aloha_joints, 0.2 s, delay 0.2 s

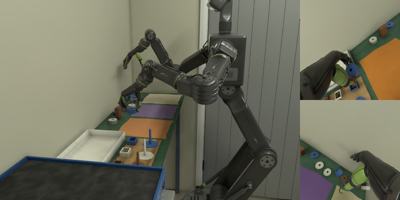R joints 53 10 -15 103 15 -115 18, 552 -173 257, 0 0 -100, 100 0 0, 96, tips 15 -12 123, 21 106 124, 4 106 125, -13 107 122, -28 104 102. L joints 33 71 -35 123 51 -71 44, 451 311 143, 1 0 -100, -100 4 -1, 40, tips 15 -18 124, 24 -73 125, 6 -72 125, -10 -43 56, -22 -42 51. Torso joints 476. Base. Camera 135 1478 532, 18 -94 -28, -98 -18 -2
[0.585, 1.231, -0.605, 2.155, 0.896, -1.233, 0.762, 0.42, 0.015, -0.018, 0.124, 0.024, -0.073, 0.125, 0.006, -0.072, 0.125, -0.010, -0.043, 0.056, -0.022, -0.042, 0.051, 0.924, 0.176, -0.257, 1.797, 0.260, -2.015, 0.319, 1.00, 0.015, -0.012, 0.123, 0.021, 0.106, 0.124, 0.004, 0.106, 0.125, -0.013, 0.107, 0.122, -0.028, 0.104, 0.102, 0.476, 0.000, 0.000, 0.000]

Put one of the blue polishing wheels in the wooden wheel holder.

[0.353, 1.679, -0.638, 2.304, 0.881, -0.876, 1.041, 0.24, 0.016, -0.035, 0.121, 0.023, -0.064, 0.123, 0.006, -0.063, 0.122, -0.010, -0.043, 0.056, -0.021, -0.041, 0.052, 0.922, 0.177, -0.257, 1.795, 0.260, -2.012, 0.318, 1.00, 0.015, -0.012, 0.123, 0.021, 0.106, 0.124, 0.004, 0.106, 0.125, -0.013, 0.107, 0.122, -0.028, 0.104, 0.102, 0.477, 0.000, 0.000, 0.000]
